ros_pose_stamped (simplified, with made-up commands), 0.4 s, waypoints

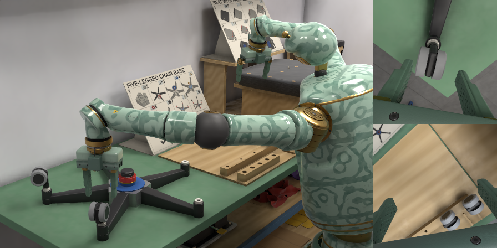R 478 -328 274, 18 -15 -97, -64 -77 0, 110. L 574 566 145, -1 3 -100, -96 -28 1, 58. Base. Camera -174 1578 758, 42 -85 -32, -90 -44 0
right_pose: {position: {x: 0.4776, y: -0.3276, z: 0.2739}, orientation: {x: 0.934, y: -0.338, z: 0.109, w: 0.039}}
right_gripper: {position: 0.1100}
left_pose: {position: {x: 0.5736, y: 0.5656, z: 0.1453}, orientation: {x: -0.801, y: 0.599, z: 0.013, w: 0.006}}
left_gripper: {position: 0.0583}
base: {forward: 0.0000, left: 0.0000, turn_left: 0.000}

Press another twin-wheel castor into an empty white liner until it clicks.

right_pose: {position: {x: 0.4771, y: -0.3293, z: 0.2736}, orientation: {x: 0.934, y: -0.338, z: 0.109, w: 0.038}}
left_pose: {position: {x: 0.5731, y: 0.5639, z: 0.1469}, orientation: {x: -0.801, y: 0.599, z: 0.013, w: 0.007}}
base: {forward: -0.0194, left: -0.0550, turn_left: 0.022}
